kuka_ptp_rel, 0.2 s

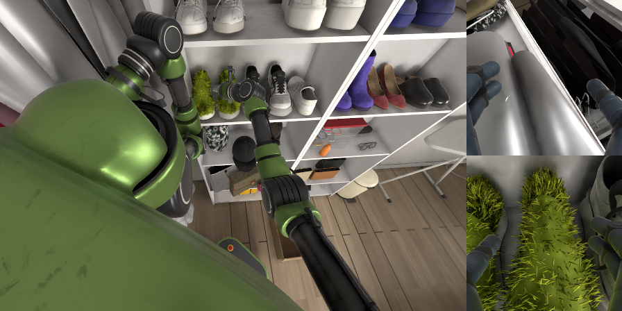R joints -53 56 51 44 -53 64, 578 505 1339, 62 62 -48, 71 -70 0, 98, tips 0 -58 146, 12 57 147, -12 57 147. L joints 45 42 141 36 107 23, 114 446 1498, -57 18 -80, -77 -44 46, 95, tips 0 57 146, 12 -55 147, -12 -55 147. Torso joints 816. Camera 87 50 1808, 41 35 -84, 65 -76 0

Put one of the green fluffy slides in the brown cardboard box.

R: PTP_REL {A1 0.15, A2 2.92, A3 -6.95, A4 1.90, A5 1.67, A6 -3.28}
L: GRIP(95.6)
